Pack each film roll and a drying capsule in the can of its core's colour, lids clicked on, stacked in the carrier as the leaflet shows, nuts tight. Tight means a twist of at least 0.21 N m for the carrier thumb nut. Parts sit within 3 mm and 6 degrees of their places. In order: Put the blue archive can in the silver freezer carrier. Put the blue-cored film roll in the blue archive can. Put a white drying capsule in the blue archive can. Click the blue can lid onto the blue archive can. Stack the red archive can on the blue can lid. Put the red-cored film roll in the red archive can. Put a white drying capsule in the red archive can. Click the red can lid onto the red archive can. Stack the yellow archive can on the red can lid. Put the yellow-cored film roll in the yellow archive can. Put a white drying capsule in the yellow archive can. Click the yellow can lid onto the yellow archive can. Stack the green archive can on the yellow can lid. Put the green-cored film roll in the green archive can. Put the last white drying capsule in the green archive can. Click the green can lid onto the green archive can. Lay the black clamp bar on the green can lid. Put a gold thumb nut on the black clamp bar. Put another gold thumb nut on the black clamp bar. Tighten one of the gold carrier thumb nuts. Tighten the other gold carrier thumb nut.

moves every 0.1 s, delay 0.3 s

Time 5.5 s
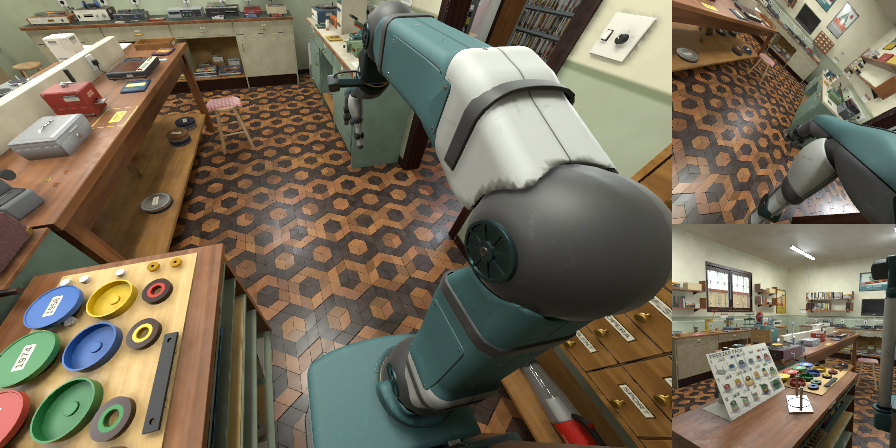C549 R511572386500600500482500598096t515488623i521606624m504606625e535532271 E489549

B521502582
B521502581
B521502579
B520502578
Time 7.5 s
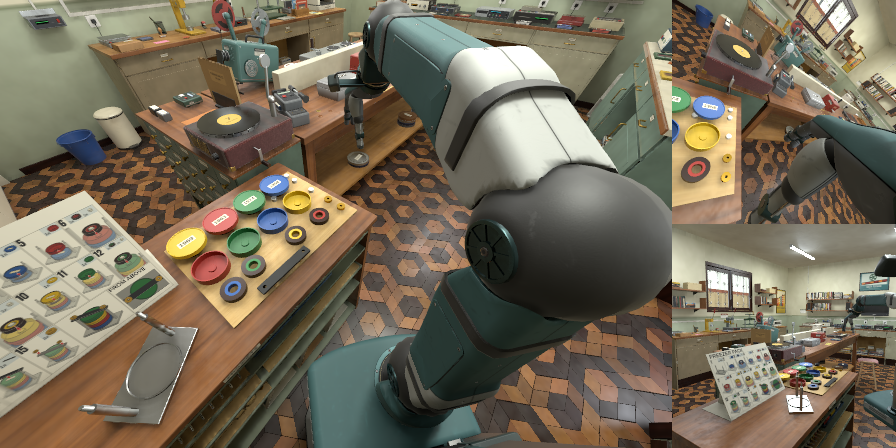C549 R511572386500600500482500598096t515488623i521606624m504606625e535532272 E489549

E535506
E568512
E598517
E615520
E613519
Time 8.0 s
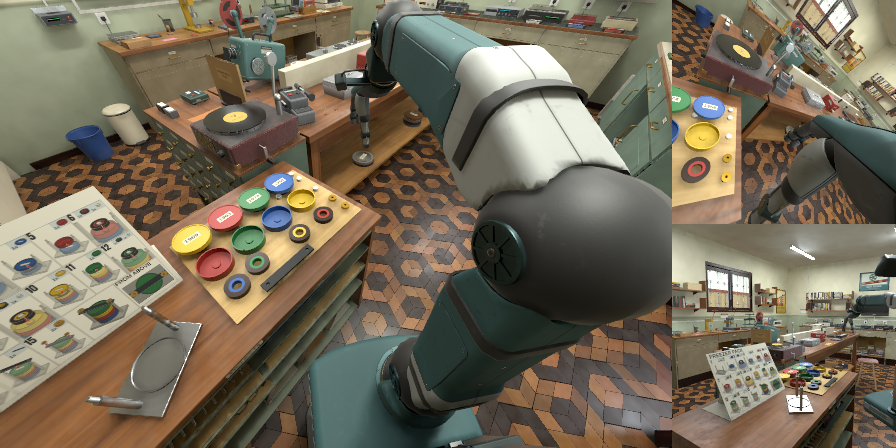C550 R518572386500600500487500599096t515488623i521606624m504606625e536532271 E492549

E593516
E559510
hold
hold
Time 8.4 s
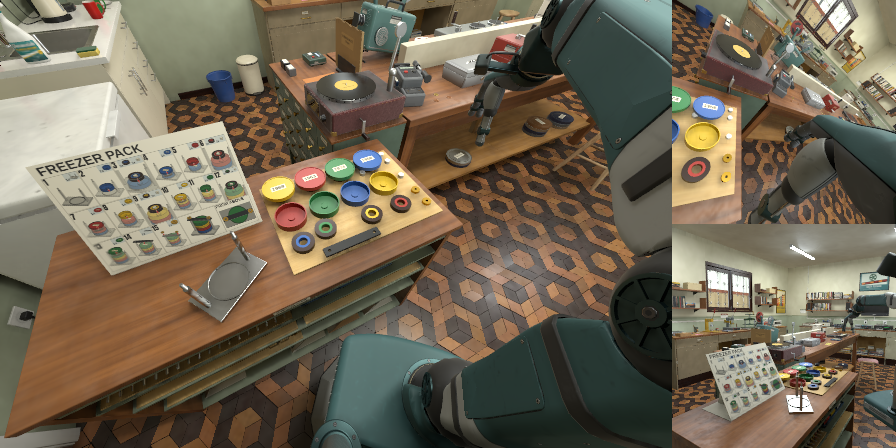C554 R585571362500600500532500595096t515488623i521606624m504606625e551530251 E518554

hold
hold
hold
hold
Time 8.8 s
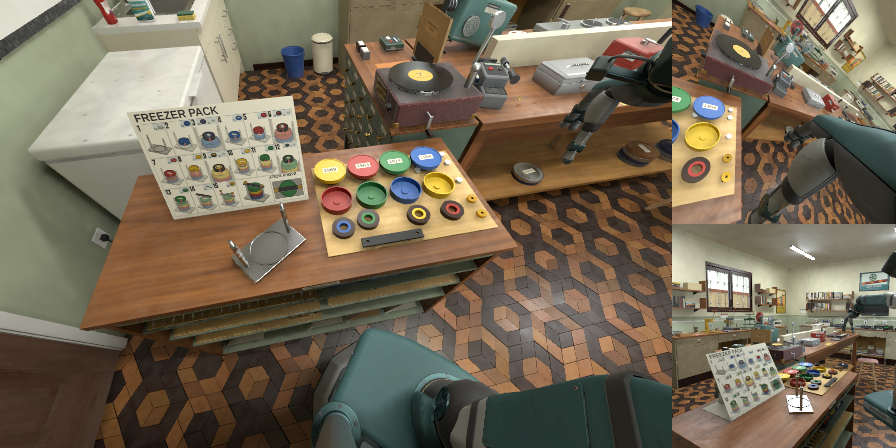C556 R609570343500600500550500587096t515488623i521606624m504606625e554530240 E529556

R493508505501498499500t500504501i500496501m500495500
R484518511502496499500t500512501i500488501m500488500
R475527517503493499500t500511501i500486501m500488500
R469533520504492498500t500513500i500488500m500488500
R465537521505491498500t500511500i500489500m500488500
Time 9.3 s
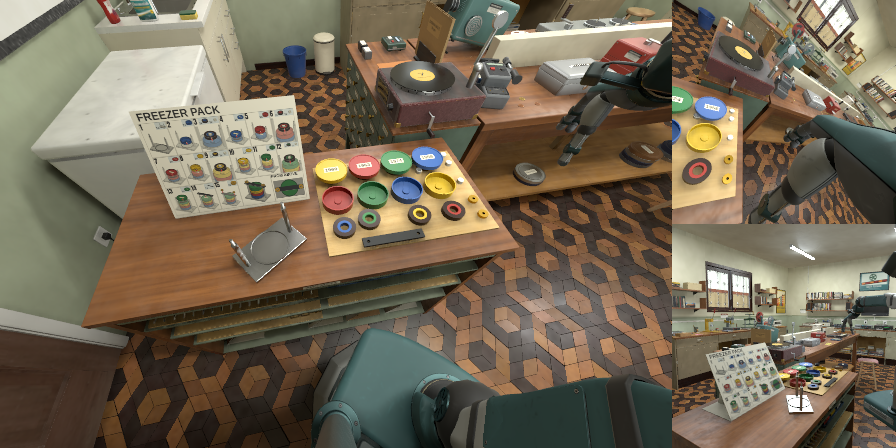C556 R608572344501600501548499588096t515490624i521603625m504604625e553530240 E530556

R463538520505491498500t500512500i500489500m500488500
R462537519505491499500t500513500i500489500m500488500
R460537519505491499500t500511500i500489500m500488500
R459537517505491499500t500510500i500488500m500488500
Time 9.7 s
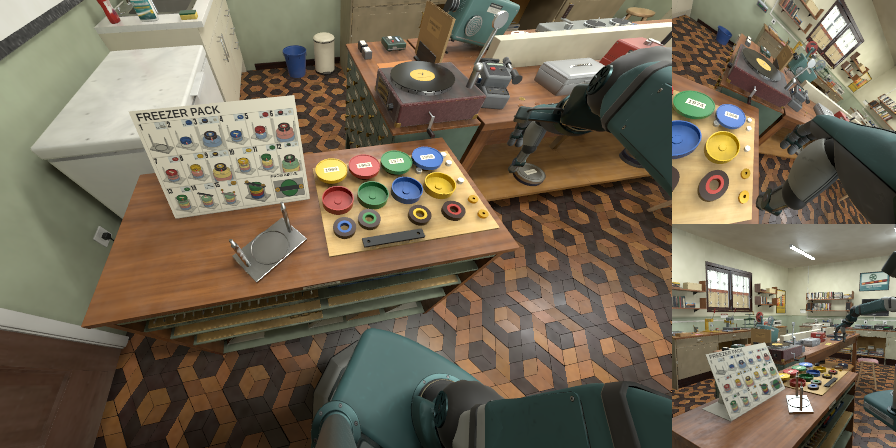C556 R595587353503600507537492593066t515506624i521586626m504587625e553530239 E530556

R459537515505491499500t500509500i500487500m500488500
R458537514505491499500t500510500i500487500m500488500
R457538513505491500500t500510500i500493500m500495500
R459538511505491500500t500509500i500495500m500494500
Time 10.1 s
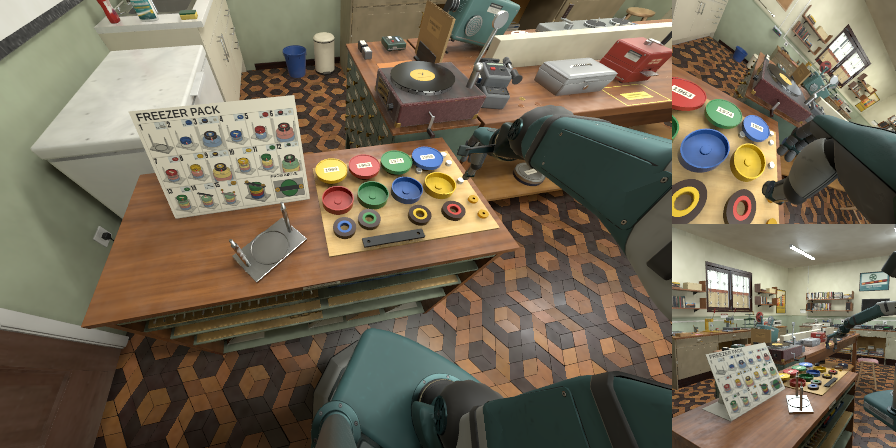C556 R579603361504599514524485596038t515519625i521572626m504573625e553530242 E530556

R463537508505492500500t500503499i500495499m500497499
R473533505503495500500t501513496i499489497m500492498
R485526503502497501500t500504499i500497499m500499499
R492514501t501512497i500494498m500497499
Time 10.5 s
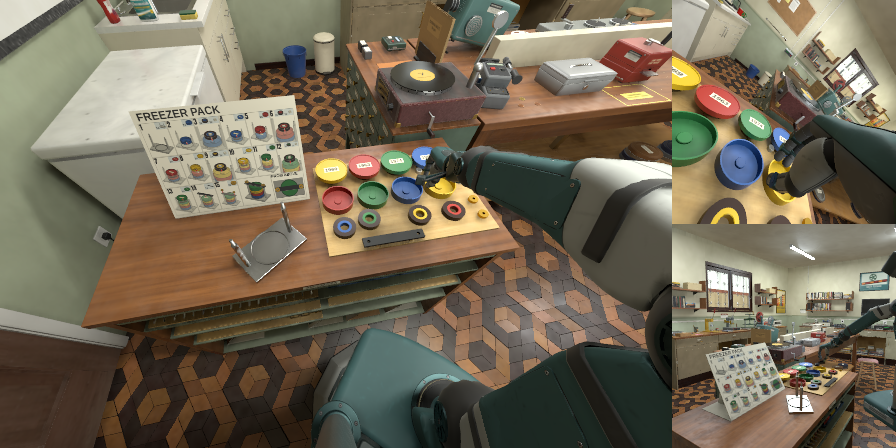C556 R562620366503598522510478597017t515530625i521562626m504563626e553531249 E530556

R497505500t500496501i500504501m500501501
Rt499495502i500506501m500501501
hold
hold
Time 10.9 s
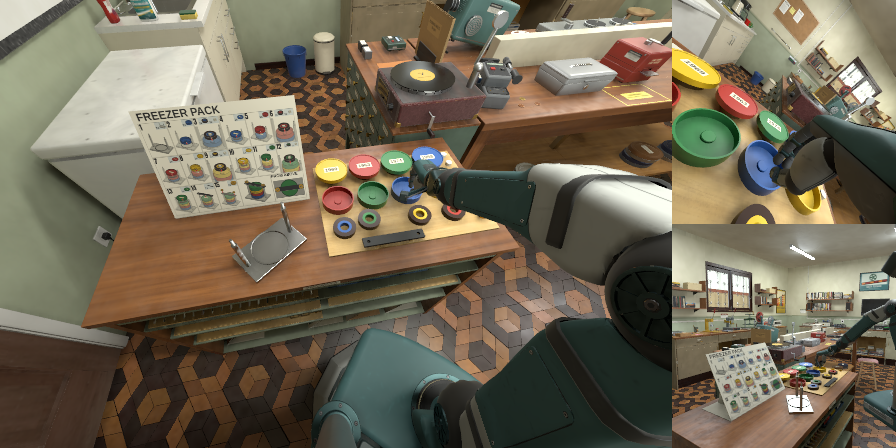C556 R556629367502597524507476597002t516539622i521554624m504559624e552532256 E530556

hold
hold
R500508500
R500517500
R500522500
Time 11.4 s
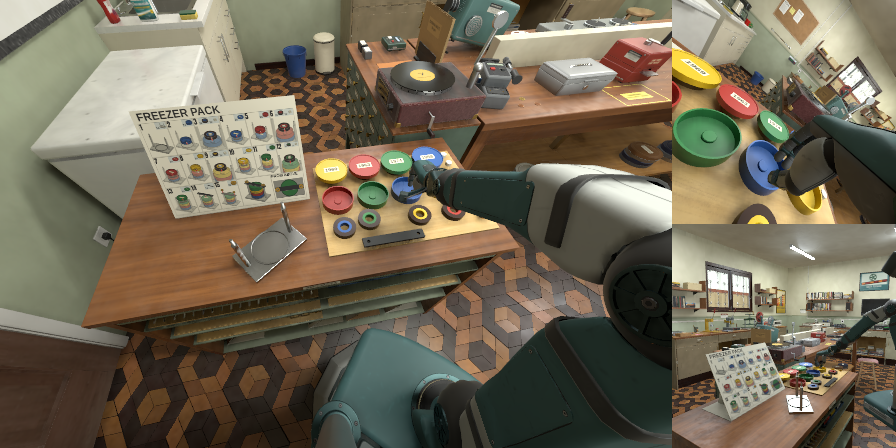C556 R556629367501597524507476597013t515532625i521561625m504560625e552532256 E530556

R500524499
R500522499
R501517500
R501509500
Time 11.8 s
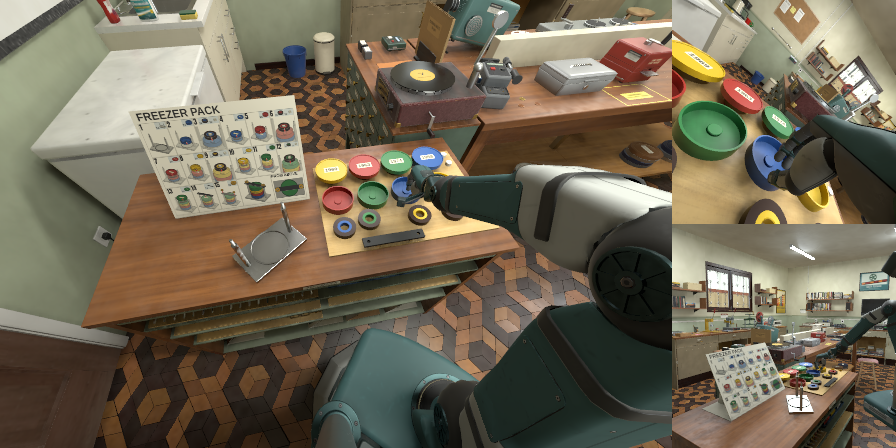C556 R556635367501597524507476597013t515532625i521561625m504560625e553533260 E530556

hold
hold
Rt500506500i500496500m500495500
hold
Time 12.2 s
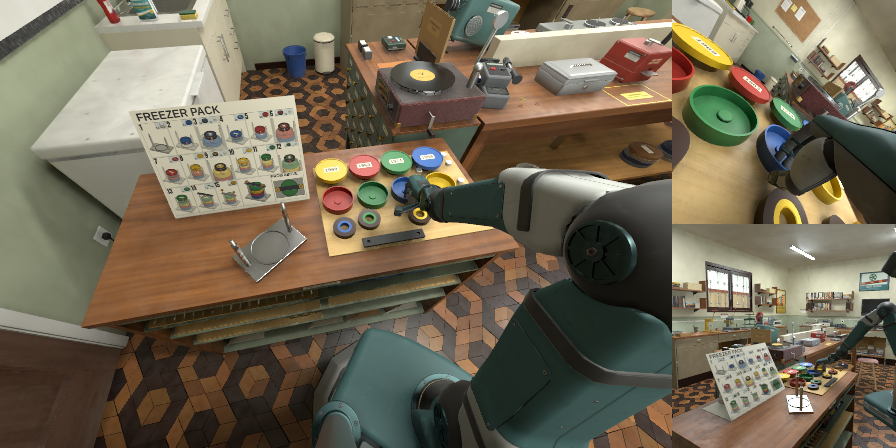C556 R556643367501597524507476597014t515532625i521561625m504560625e553535265 E530556

Rt500506500i500496500m500495500
Rt500506500i500496500m500495500
R500500500t500505500i500496500m500501500
Rt500500499i500496500
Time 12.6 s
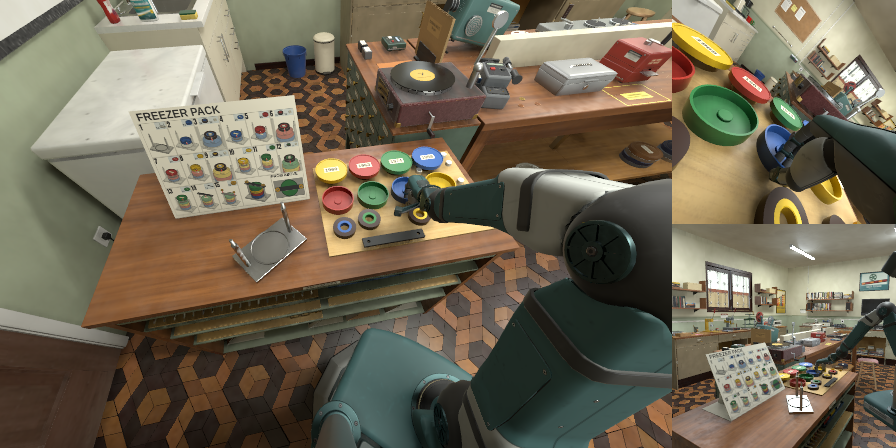C556 R556643367502597524507476597005t515537625i521558625m504557625e553535265 E530556

Rt501505498i500499499m500497499
Rt501511496i500495497m500494498
Rt501514496i500494497m500494498
hold
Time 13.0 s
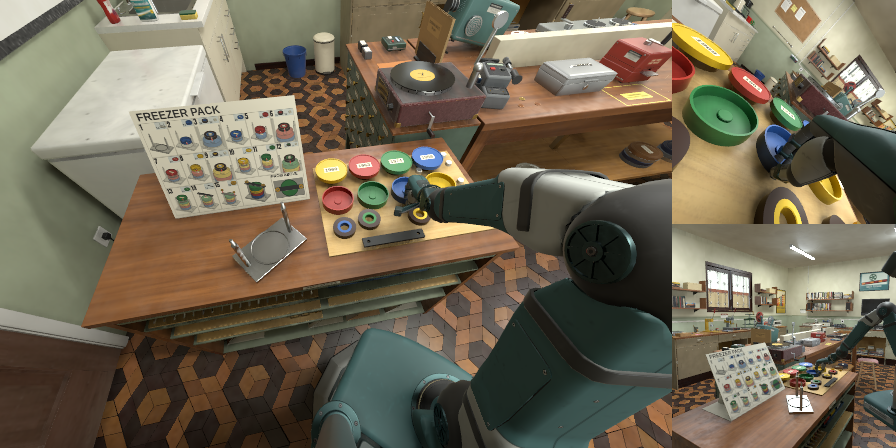C556 R556643367501597524507476597002t515539625i521556626m504557625e553535266 E530556

R500498500t501512496i499493498
R500488500t501511496
R499476500
R494466498500499500500
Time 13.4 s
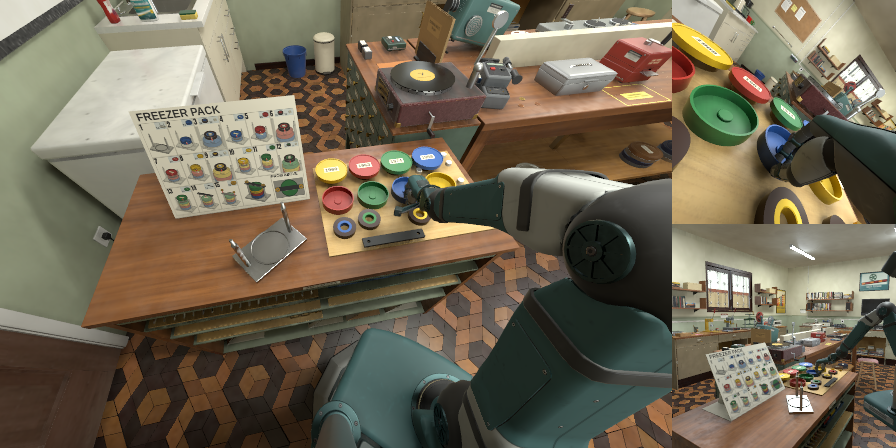C556 R556643367501597524507476597000t515541624i521556625m504555626e553535266 E530556

R487461496500497500500i500492497m501495498
R473466491500494500500t501512496i500491497m501494498
R461473487500491500500
R456477484500490500500t501513495i499491496m500494497
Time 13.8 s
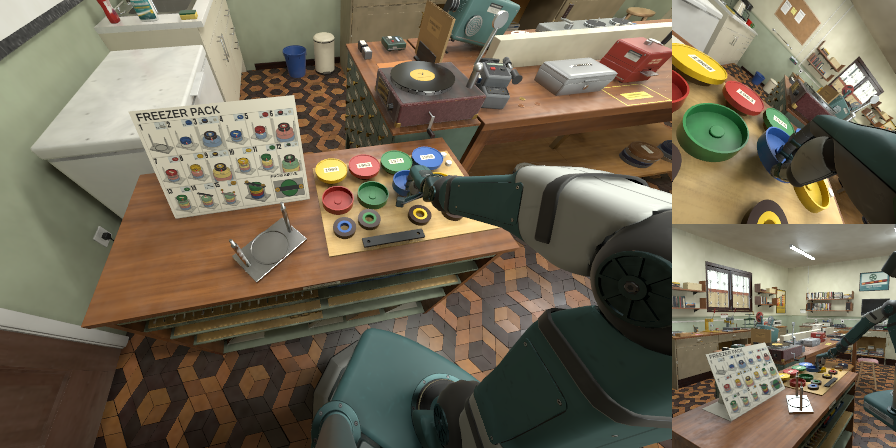C556 R554631367501597524506476597000t515541624i521556625m504555626e552533259 E530556

R455478482500490500500t501515494i499490496
R455478480500489500500t501516494m500494497
R455478477500489500500
R456478475500489501500
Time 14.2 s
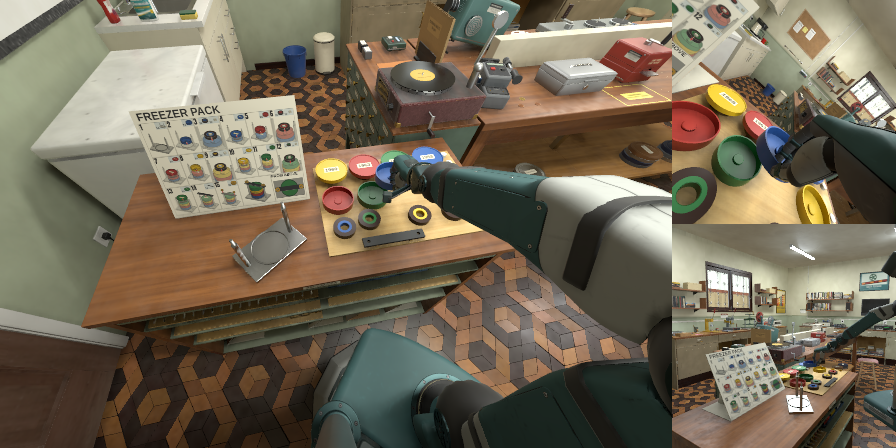C556 R538619361498597524493475597000t515541624i521555625m504554626e550530246 E530556

R457477474499489501500
R458477472499489501500
R458478470500489501500
R457481471500488501500
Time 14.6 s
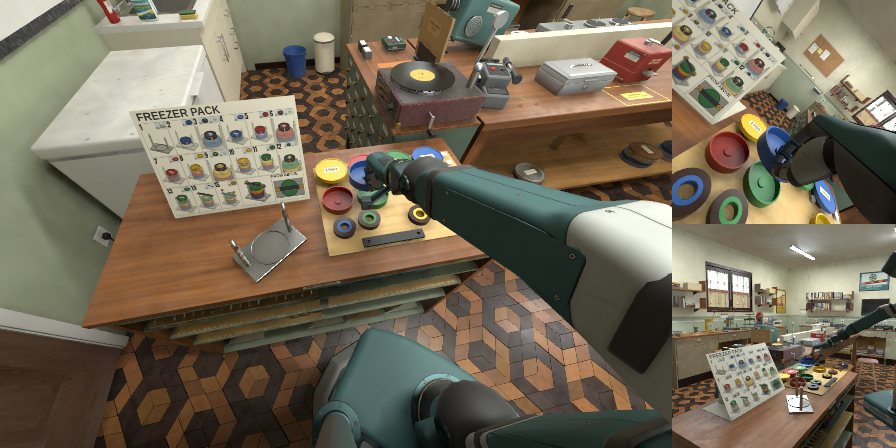C556 R520609351495597524477475594000t515542624i521555625m504555626e551529235 E530556

R454485473499487501500
R451492476499487501500
R448499478500487501500
R447505480500487501500
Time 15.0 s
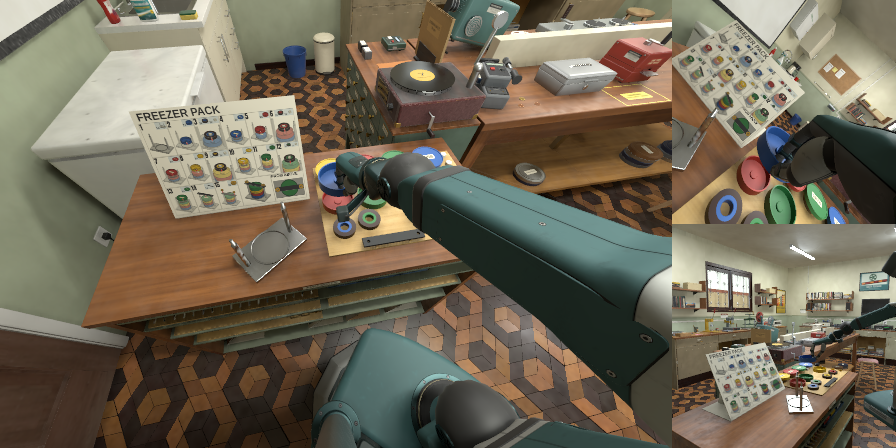C556 R502600339491597523461476589000t515542624i521556625m504555626e554530226 E530556

R447508480499487500500
R449508478499488500500
R452508477500488501500
R461506480500491501500
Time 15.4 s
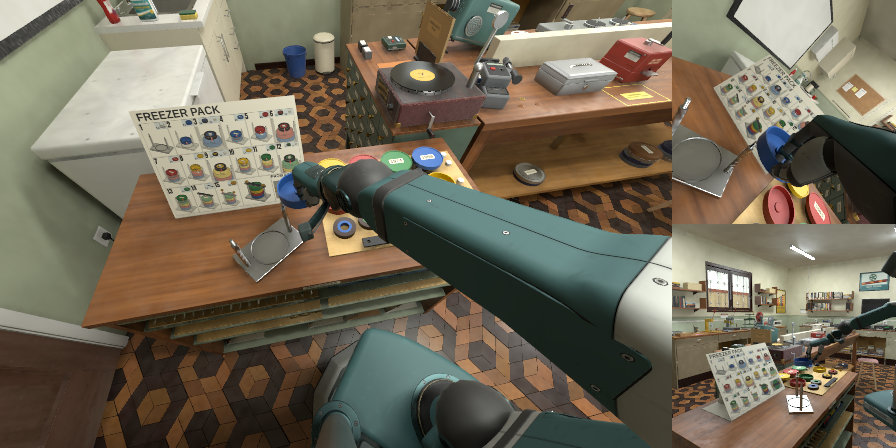C556 R481600331487597520445476580000t515542624i521556625m504555626e555530229 E530556

R472505484500494501500
R484502490500496501500t501515494m500493496
hold
hold
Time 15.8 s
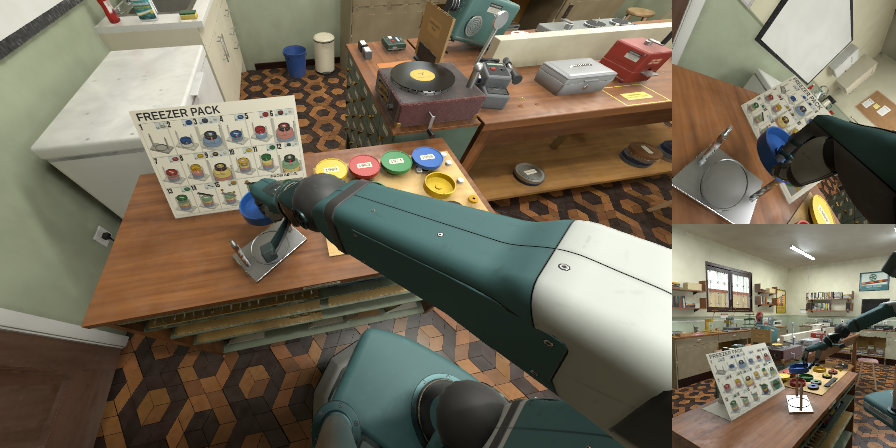C556 R464603323484597517433476571000t515542624i521555625m504555626e551529235 E530556

hold
hold
hold
R500500500
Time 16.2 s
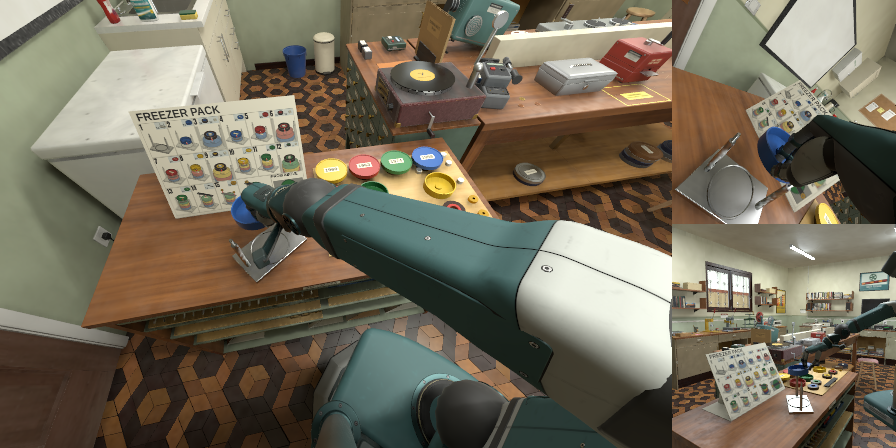C556 R461604321483597517432476569000t515541624i521555625m503554625e550529236 E530556

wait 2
R500510496
R499523493500499500500
R499537495
R500546498
R500550499
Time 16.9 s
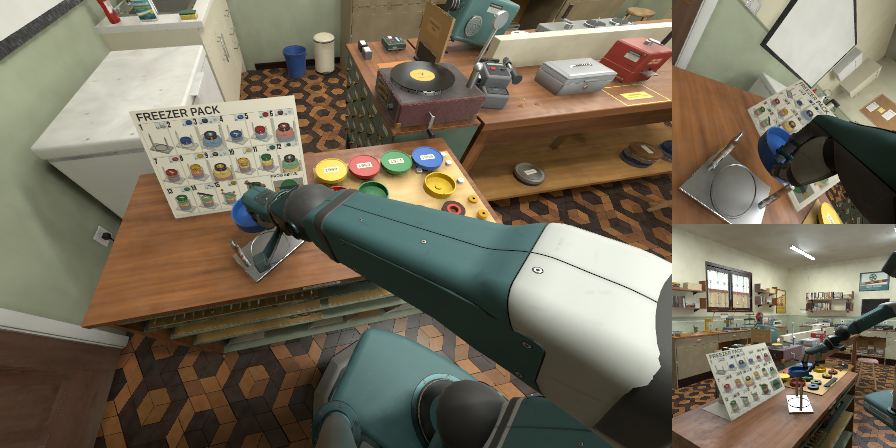C556 R461607320483597517432476569000t515541624i521555625m503554625e550529236 E530556

R500549499
R500542499t500515495
R500532500
R500523500
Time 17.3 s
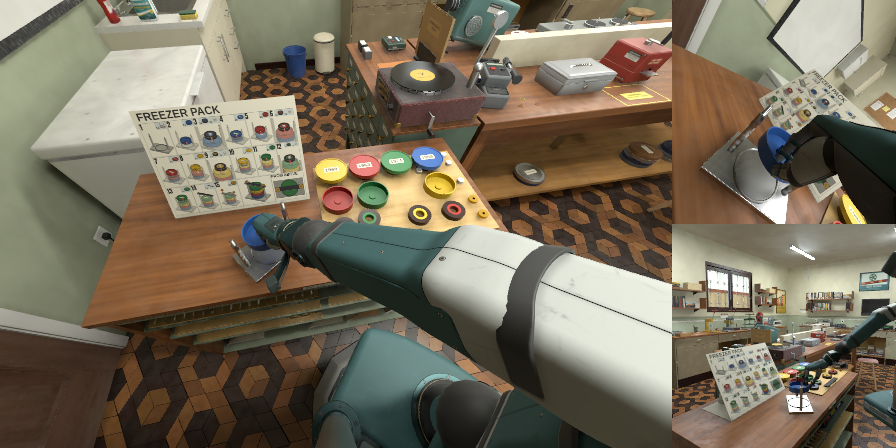C556 R460627319483597517431476568000t515541624i521555625m503554625e544530242 E530556

R501516500
R501508500
R500502500
hold
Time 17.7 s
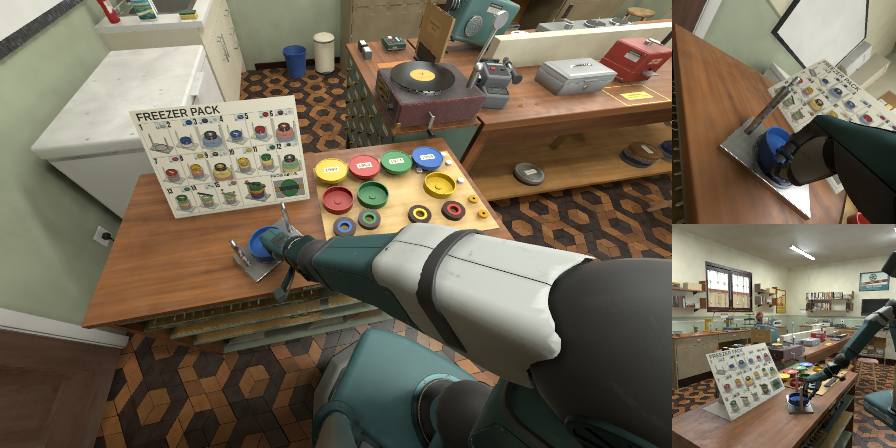C556 R460640319483597517431476568000t515541625i521555625m503554625e536532250 E530556

hold
Rt500511496i499492497m501495498
Rt500504499i500497499m500498499
Rt500499500i500501500m500501500
Rt500497500i500503500m500503500
Rt500495500i500505500m500505500
Rt500491500i500508500m500507500
Rt500493499i500504500m500505500
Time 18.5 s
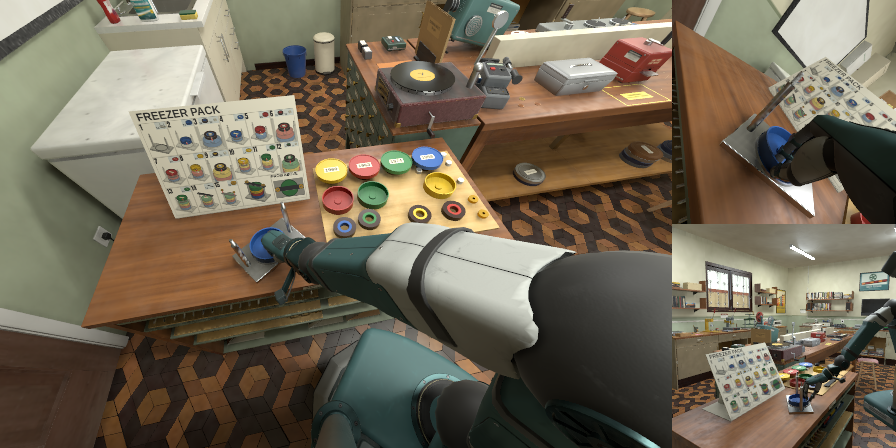C556 R460642319483597517431476568000t515540625i521556625m503555626e534533251 E530556

Rt500496500i500501500m501502500
Rt500499500i500498500
hold
hold
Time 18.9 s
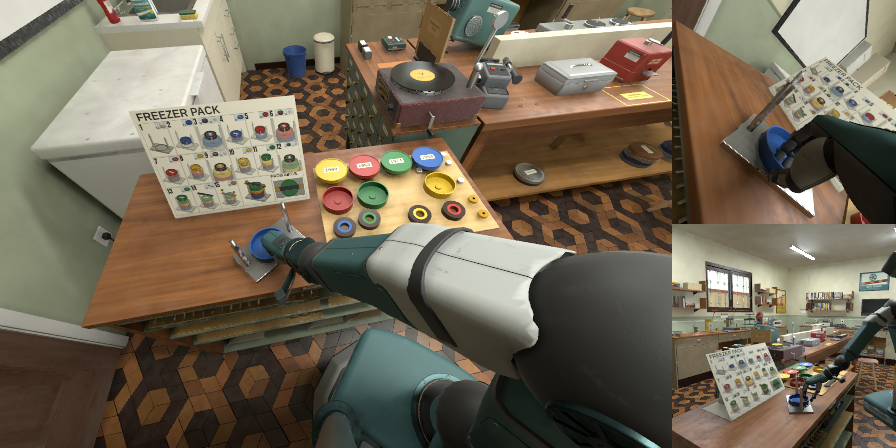C556 R460642319483597517431476568015t515533625i521563625m503561625e534533251 E530556

R500488499t500495500i500505500m500505500
R500474499t500483500i500517500m500516500
R501461500t500475500i500526500m500521500
R500453500500500500500m500518500
R500448500m500513500
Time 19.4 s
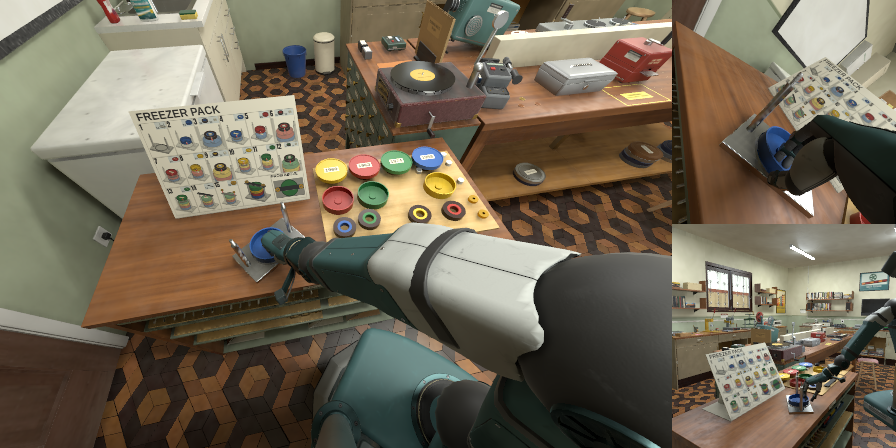C556 R460640319483597517431476568016t515531625i521562625m504562625e536532250 E530556

R502448501
R509457508501501497500
R517472515501502495500
R527494522501503493500
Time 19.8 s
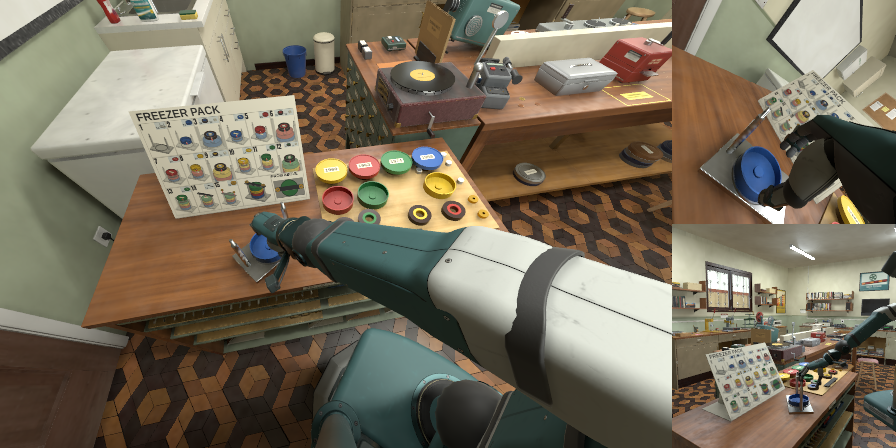C556 R460620319483597517431476568063t515507625i521587625m504584626e546530240 E530556

R536511528501503491500
R541519529501503490500
R543520528500503490500
R545521525500503490500
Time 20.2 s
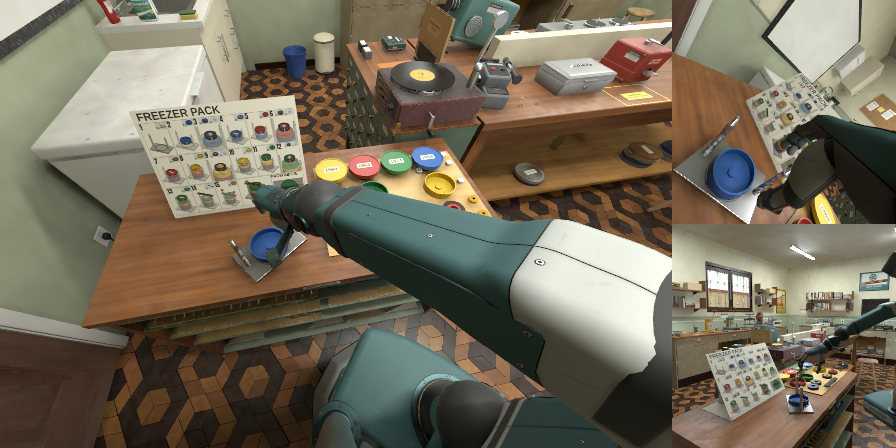C556 R468608325490598518431479570067t515506625i521588625m504588626e550529236 E530556

R546521524499503490500
R546523521499503490500
R542524518499502491500
R531524512499502494500
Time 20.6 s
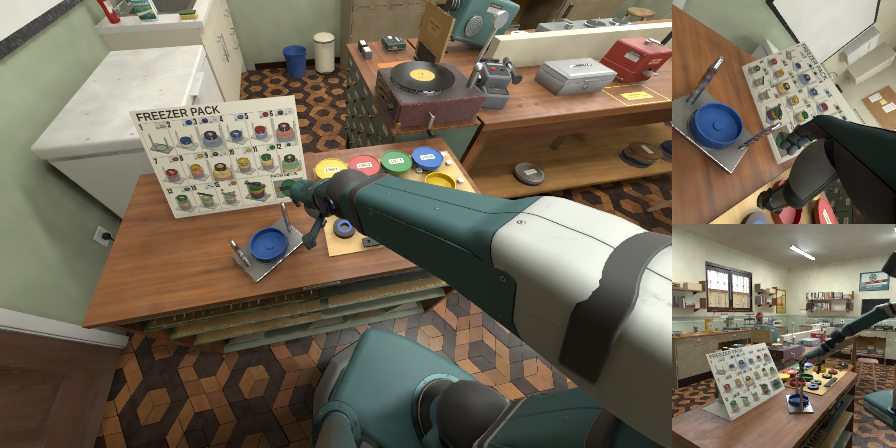C556 R486616336505598519432489573067t515506625i521588625m504588626e548530240 E530556

R518522507
R509514503
R504505501500500499500
hold
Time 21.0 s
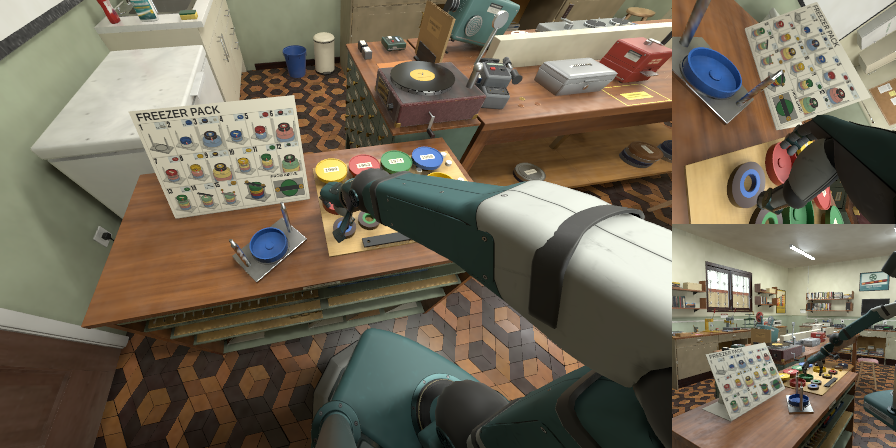C556 R502626343517597516434499575067t515506625i521588625m504588626e546530245 E530556

hold
hold
hold
hold
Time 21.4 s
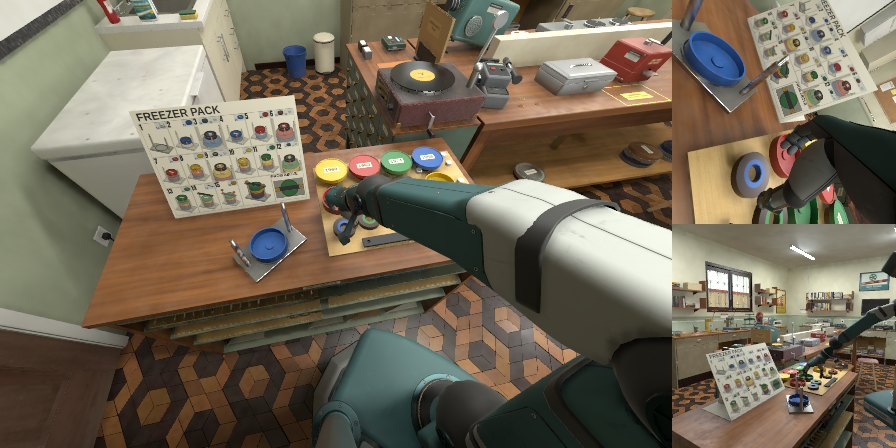C556 R505630343519597516435500576067t515506625i521588625m504588626e546531247 E530556

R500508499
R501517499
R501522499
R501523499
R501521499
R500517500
